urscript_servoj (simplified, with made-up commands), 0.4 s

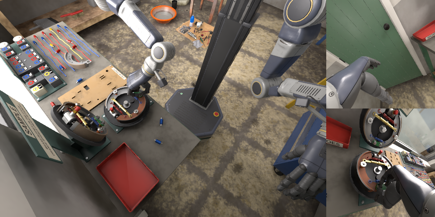R joints 34 78 -115 108 39 -91 124, 446 -166 60, 0 0 -100, 77 -64 -1, 4, tips 17 30 106, 19 55 109, 6 44 74, -10 40 66, -22 40 60. L joints 58 17 -12 114 39 -86 -32, 443 404 164, 29 0 -96, -96 0 -29, 96, tips 15 12 123, 21 -106 124, 4 -106 125, -13 -107 122, -28 -104 102. Torso joints 603. Base. Camera 700 138 640, -40 -27 -88, -59 81 2
right: servoj([0.5955, 1.3687, -2.0018, 1.8823, 0.6770, -1.5820, 2.1706])
right: rq_move(244)
right: set_thumb([0.017, 0.030, 0.106])
right: set_index([0.019, 0.055, 0.109])
right: set_middle([0.006, 0.044, 0.074])
right: set_ring([-0.010, 0.040, 0.066])
right: set_little([-0.022, 0.040, 0.060])
left: servoj([1.0069, 0.2966, -0.2018, 1.9815, 0.6738, -1.4995, -0.5563])
left: rq_move(0)
left: set_thumb([0.015, 0.012, 0.123])
left: set_index([0.021, -0.106, 0.124])
left: set_middle([0.004, -0.106, 0.125])
left: set_ring([-0.013, -0.107, 0.122])
left: set_little([-0.028, -0.104, 0.102])
set_torso([0.603])
set_base([0.000, 0.000, 0.0000])

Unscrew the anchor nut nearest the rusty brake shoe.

right: servoj([0.6120, 1.3783, -2.0176, 1.8980, 0.6597, -1.5447, 2.1353])
right: rq_move(255)
right: set_thumb([0.019, 0.044, 0.100])
right: set_index([0.021, 0.042, 0.100])
right: set_middle([0.006, 0.044, 0.070])
right: set_ring([-0.010, 0.040, 0.062])
right: set_little([-0.021, 0.040, 0.057])
set_base([0.000, 0.000, 0.0001])
